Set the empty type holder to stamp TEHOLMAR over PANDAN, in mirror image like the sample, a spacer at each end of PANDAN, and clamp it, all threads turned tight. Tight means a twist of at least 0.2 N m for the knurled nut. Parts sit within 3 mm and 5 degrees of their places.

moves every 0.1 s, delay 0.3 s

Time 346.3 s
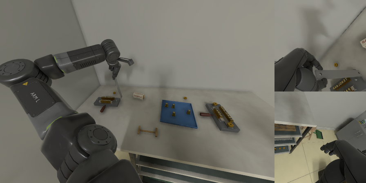C535 R613567189500600500583500556096t515488623i521606624m504606625r487607622l472604602e579570118 L458568392463593508484502401010t515469624i515435625m506455563r490457556l478458551e406530320 E556532

L499513500
L490509502
L479506504
L473503504500500499500
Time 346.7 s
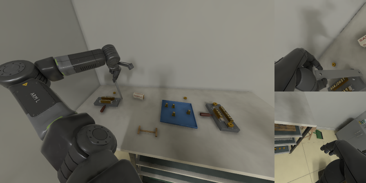C535 R613567189500600500583500556096t515488623i521606624m504606625r487607622l472604602e579570118 L457574392464593508483502401010t515469624i515435625m506455563r490457556l478458551e405531320 E556532

L473503504500500498500
L471504505500500497500
L468506506500500497500
L465511506499500496500
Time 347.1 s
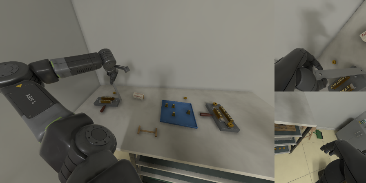C535 R613567189500600500583500556096t515488623i521606624m504606625r487607622l472604602e579570118 L448577393465593508483502401010t515469624i515435625m506455563r490457556l478458551e402530313 E556532

L465514506499500495500
L465519505499500495500
L467522505500500496500
L470524505500500496500
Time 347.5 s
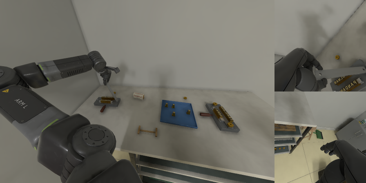C535 R613567189500600500583500556096t515488623i521606624m504606625r487607622l472604602e579570118 L436580396469595508483502401010t514469624i515435625m506455563r490457556l478458551e397532306 E556532

L474524504499500496500
L479523503499500496500
L482523503499500496500
L486521503500500497500
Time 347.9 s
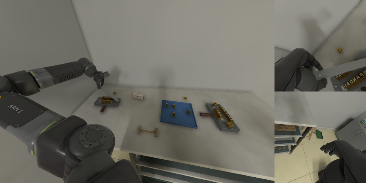C535 R613567189500600500583500556096t515488623i521606624m504606625r487607622l472604602e580570118 L424589398475597507484503401010t515469624i515435625m506455563r490457556l478458551e394535301 E556532

L490518502500500498500
L493513501500500499500
L496509501500500499500
L498504501
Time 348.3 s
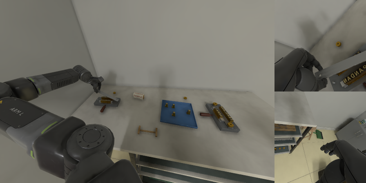C535 R613567189500600500583500556096t515488623i521606624m504606625r487607622l472604602e580570118 L417598399480598506484503401010t515469624i515435625m506455563r490457556l478458551e393539300 E556532

L500501500
hold
hold
L502499500
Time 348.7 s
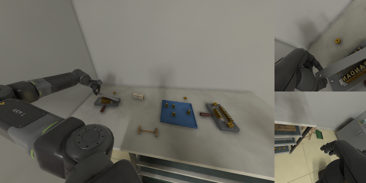C535 R613567189500600500583500556096t515488623i521606624m504606625r487607622l472604602e580570118 L415602399482598506484503401010t515469624i515435625m506455563r490457556l478458551e393540300 E556532

hold
L502499499500499499500
L501500498500498498500
L500502499500498496500
L499504500499499495500
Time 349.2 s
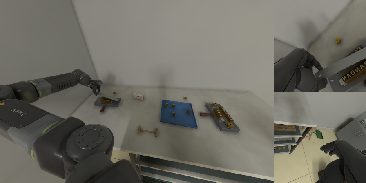C535 R613567189500600500583500556096t515488623i521606624m504606625r487607622l472604602e580570118 L415602399482598506484503401010t515469624i515435625m506455563r490457556l478458551e393540300 E556532

L498506501499500494500t503487496l500500499
L497508501499500494500
L498508501499500494500
L498509500499500494500
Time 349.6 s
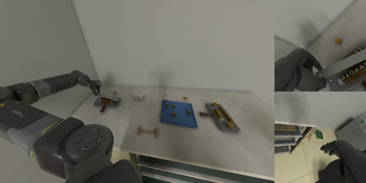C535 R613567189500600500583500556096t515488623i521606624m504606625r487607622l472604602e580570118 L414604399488599505486503401010t514469624i515435625m506455563r490457556l478458551e392542300 E556532

L498510500499500493500
L498513500499500492500
L499513501499500492500
L499511500499500494500
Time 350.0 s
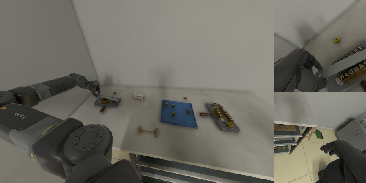C535 R613567189500600500583500556096t515488623i521606624m504606625r487607622l472604602e580570118 L413608399497600503486503401010t515469624i515435625m506455563r490457556l478458551e391546299 E556532

L500506500
L500501500500500499500
hold
hold
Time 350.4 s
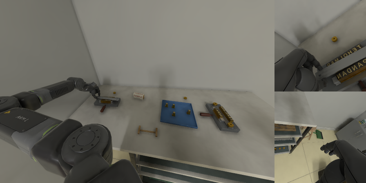C535 R613567189500600500583500556096t515488623i521606624m504606625r487607622l472604602e580570118 L412612399506600502487503401009t515469624i515434625m506455563r490457556l478458551e391550299 E556532

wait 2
L500498500
hold
L500498499
hold
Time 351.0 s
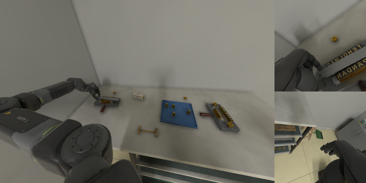C535 R613567189500600500583500556096t515488623i521606624m504606625r487607622l472604602e580570118 L412612399506600502486503401009t516469624i515434625m506455563r490457556l478458551e390550299 E556532

L501499500
hold
hold
L501501500500500499500
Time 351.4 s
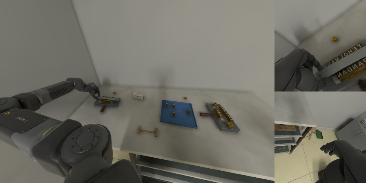C535 R613567189500600500583500556096t515488623i521606624m504606625r487607622l472604602e580570118 L412612399506600502486503401009t516469624i515434625m506455563r490457556l478458551e390550299 E556532

L500503500500500498500
L500505500499500497500
L499505501499500497500
L500505501499500497500
L500504500500500498500t501488497i502513497
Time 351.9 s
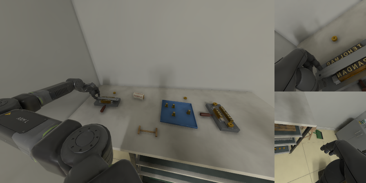C535 R613567189500600500583500556096t515488623i521606624m504606625r487607622l472604602e580570118 L411613399509600502486503401009t516469624i515434625m506455563r490457556l478458551e390552299 E556532

L500503500500500498500
L500501499500500498500
L500501499
L500502500500500498500
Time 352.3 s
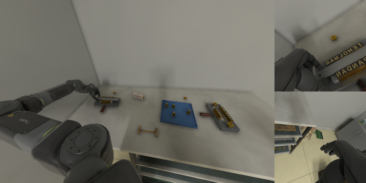C535 R613567189500600500583500556096t515488623i521606624m504606625r487607622l472604602e580570118 L411616399512599501486503401010t516469624i516435625m506455563r490457556l478458551e390554299 E556532

L500503501500500497500
L500505500499500497500
L501499500500500500500
hold
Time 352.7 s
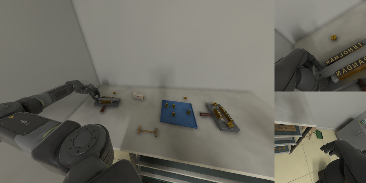C535 R613567189500600500583500556096t515488623i521606624m504606625r487607622l472604602e580570118 L411616399516599501487503401010t516469624i516435625m506455563r490457556l478458551e390557299 E556532

hold
hold
hold
hold
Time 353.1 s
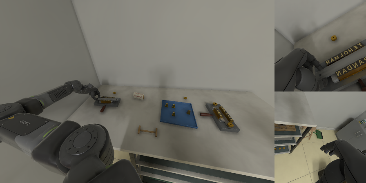C535 R613567189500600500583500556096t515488623i521606624m504606625r487607622l472604602e580570118 L411616399516599501487503401010t516469624i516435625m506455563r490457556l478458551e390556299 E556532

Lt500489497i501511497
L501499500499500500500t500495499i500505499
Lt500501500i500499500
hold
Lt501502500i501499500
Lt500502500i500499500
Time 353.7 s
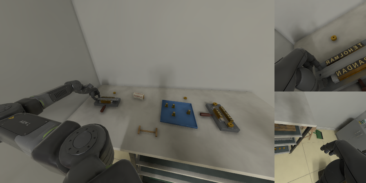C535 R613567189500600500583500556096t515488623i521606624m504606625r487607622l472604602e580570118 L411616399516599500487503401010t515469624i515434625m506455563r490457556l478458551e390556299 E556532

Lt500506500i500496500m500501504r500502503l501501503
Li499497500m500502507r500501503l500501503
Lt500504500m500502507r500502507l501502506
Lt500502500m500500506r500501504l500501503
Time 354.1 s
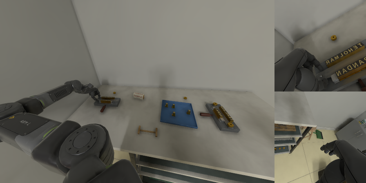C535 R613567189500600500583500556096t515488623i521606624m504606625r487607622l472604602e580570118 L411616399516599500486502401013t516472624i516432626m506455563r490457556l478458551e390556299 E556532

Lm500500505
Lm500500502r500500502l500500502
Lm500500502
Lr500500502
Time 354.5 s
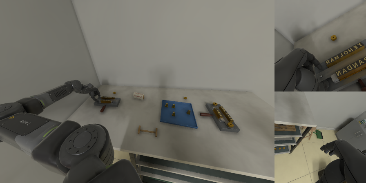C535 R613567189500600500583500556096t515488623i521606624m504606625r487607622l472604602e580570118 L411616399516599500486502401019t515476624i515429626m506457571r490459562l478461556e390556299 E556532

Lr500500502l501500502
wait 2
Lr500501501
hold
L502499501
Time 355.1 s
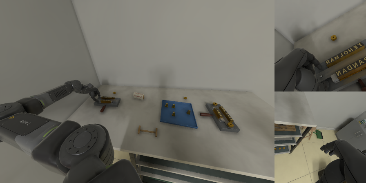C535 R613567189500600500583500556096t515488623i521606624m504606625r487607622l472604602e580570118 L411616399516599500487502401019t515477624i515429626m506457574r490460566l479461559e390556299 E556532

hold
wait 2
L501487500
L501475500
L501466500
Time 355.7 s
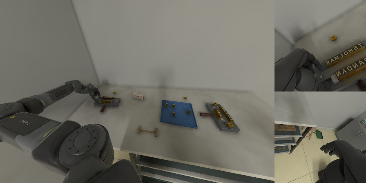C535 R613567189500600500583500556096t515488623i521606624m504606625r487607622l472604602e580570118 L411616399516599500487502401019t515477624i515429626m506457574r490460566l479461559e390556299 E556532

L502466500
L502473500
L502481500
L501491500
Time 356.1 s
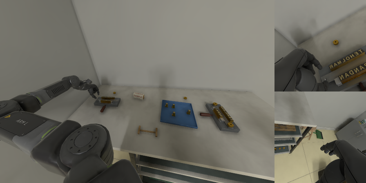C535 R613567189500600500583500556096t515488623i521606624m504606625r487607622l472604602e580570118 L411605399516599500487502401019t515477624i515429626m506457574r490460566l479461559e390552299 E556532

hold
L501499500
hold
hold
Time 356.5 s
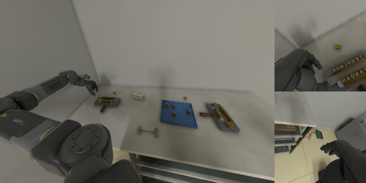C535 R613567189500600500583500556096t515488623i521606624m504606625r487607622l472604602e580570118 L411601399516599500487502401019t515477624i515429626m506457574r490460566l479461559e390551298 E556532

B498501495
B493506482
B486512464
B479517448
B475521438
B475522436
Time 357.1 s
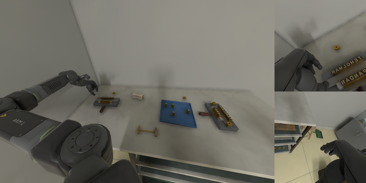C535 R612567189499600500583501556096t515488623i521606624m504606625r487607622l472604602e578570118 L410600399516599500487503401019t515477624i515429626m506457574r490460566l479461559e388551298 E555532

B478520442
B483515454
B490509472
hold
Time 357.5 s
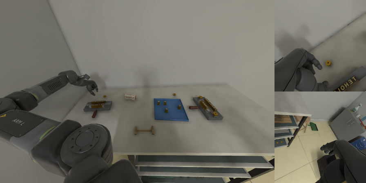C535 R613567189500600500583500556096t515488623i521606624m504606625r487607622l472604602e577570117 L411600399516599500487503401019t515477624i515429626m506457574r490460566l479461559e391551301 E556532

hold
hold
hold
hold
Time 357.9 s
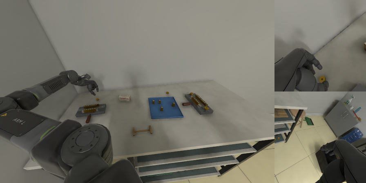C535 R614567189500600500583500556096t515488623i521606624m504606625r487607622l472604602e581570118 L412601399516599500486502401019t515477624i515429626m506457574r490460566l479461559e391550298 E556532

hold
hold
hold
L502499500500497501500t500502500i500499500
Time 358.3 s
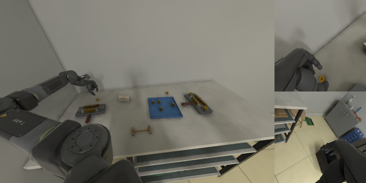C535 R613567189500600500583500556096t515488623i521606624m504606625r487607622l472604602e580570118 L411601399516599500487502401019t515477624i515429626m506457574r490460566l479461559e390551298 E556532

L501499501500493501500
L499499502500486502500t500501500
L498499503500478503500m500500501
L498498504499470504500
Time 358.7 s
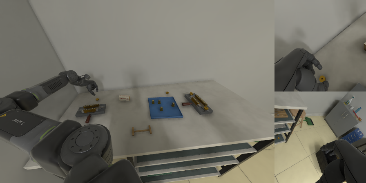C535 R613567189500600500583500556096t515488623i521606624m504606625r487607622l472604602e580570118 L411601399515599500489502401020t515478624i515429626m506457574r490460566l479461559e390549298 E556532

L498498505499465504500e513464512
L499500506498463504500e515473519
L498503506498462504500e515483525
L497510507497462504500
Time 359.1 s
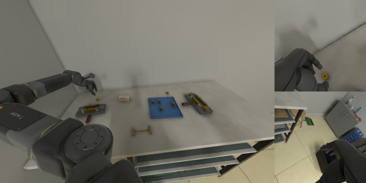C535 R613567189500600500583500556096t515488623i521606624m504606625r487607622l472604602e580570118 L410600401510599504527501404021t515478624i515428626m506457574r490460566l479461559e394537300 E556532

L497518507497463503500
L497526506497466503500
L498527505497471502500
L499521504498480502500
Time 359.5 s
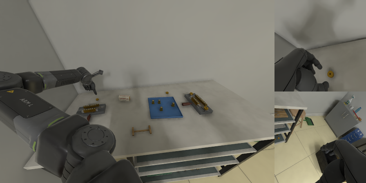C535 R613567189500600500583500556096t515488623i521606624m504606625r487607622l472604602e580570118 L408603403503600504565501424021t515478624i515428626m506457574r490460566l479461559e400533312 E556532

L500513502498488501500
L500506500
hold
hold
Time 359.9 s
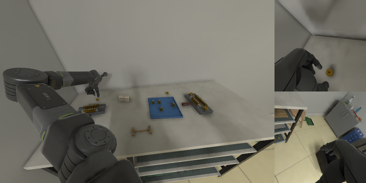C535 R613567189500600500583500556096t515488623i521606624m504606625r487607622l472604602e580570118 L407613404500600501587501452021t515478624i515428626m506457574r490460566l479461559e405537322 E556532

hold
hold
L499503503
L496508506
L494513507
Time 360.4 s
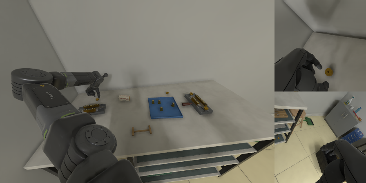C535 R613567189500600500583500556096t515488623i521606624m504606625r487607622l472604602e580570118 L407614404500600500589500454021t515478624i515428626m506457574r490460566l479461559e405537323 E556532

L494514507
L496514505501500500500
L499512502
L501509500
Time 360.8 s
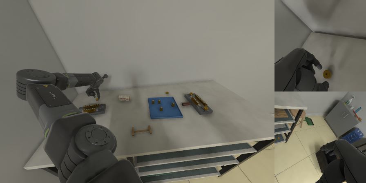C535 R613567189500600500583500556096t515488623i521606624m504606625r487607622l472604602e580570118 L404619407500600500589500454021t515478624i515428626m506457574r490460566l479461559e406539325 E556532

L501506500500500500500
hold
hold
hold
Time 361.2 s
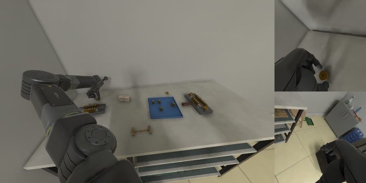C535 R613567189500600500583500556096t515488623i521606624m504606625r487607622l472604602e580570118 L404623407500600500589500454021t515478624i515428626m506457574r490460566l479461559e407541326 E556532

Lt500498500i500503500
Lt500495500i500505500
Li500505500
Lt500496500i500506500
Lt500496500i500506500
Li500506500
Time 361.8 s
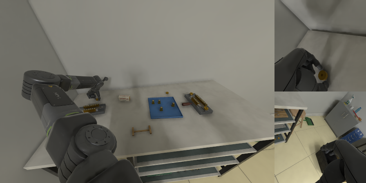C535 R613567189500600500583500556096t515488623i521606624m504606625r487607622l472604602e580570118 L404623407500600500589500454016t515475624i515431626m506457574r490460566l479461559e407541327 E556532

Lt500501500i500502499
Lt500494499i501507498m500500499r500500499
Lt501487497i502513496m500500497r500500497l500500497
Lt501482495i502516495
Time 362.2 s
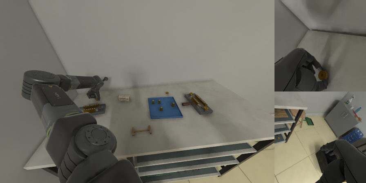C535 R613567189500600500583500556096t515488623i521606624m504606625r487607622l472604602e580570118 L404623407500600500589500454011t515473625i515436626m506457574r490460566l479461559e407541327 E556532

L502497500m500500497r500500497l501500497
L502487500t501482494i503517494m500500497r500500497l501499498
L501475499t501483495m500500497l501499498
L500466499m500500497r500500497l500500498
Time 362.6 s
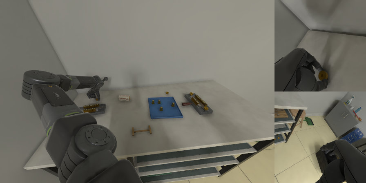C535 R613567189500600500583500556096t515488623i521606624m504606625r487607622l472604602e580570118 L404623407500600500589500454009t516471624i515438625m507457572r490460563l479461557e407541327 E556532

L501464499m500500497l500500498
L502463500m500500497r500499497l500500498
L502464500
L501471500m500500497r500499498l500499498
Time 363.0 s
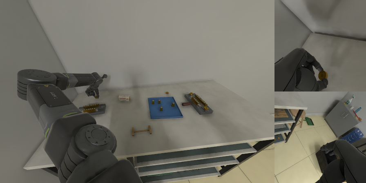C535 R613567189500600500583500556096t515488623i521606624m504606625r487607622l472604602e580570118 L404612407500600500589500454009t516471624i516438625m507456568r490460560l479460554e405538323 E556532

L501480500
L501491500m500499498r499499499
L501496500
hold
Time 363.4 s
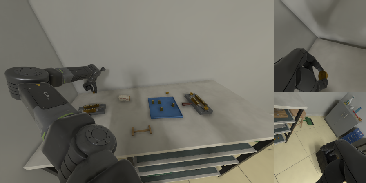C535 R613567189500600500583500556096t515488623i521606624m504606625r487607622l472604602e580570118 L404602407500600500589500454009t516471624i516438625m507456565r490459557l479459552e405535321 E556532

Lm500499499r500499499l500499499
hold
R501497500 L501497500
R500490499e501494501 L501490500e498492499
R500481499e501486502 L501481500e497482499
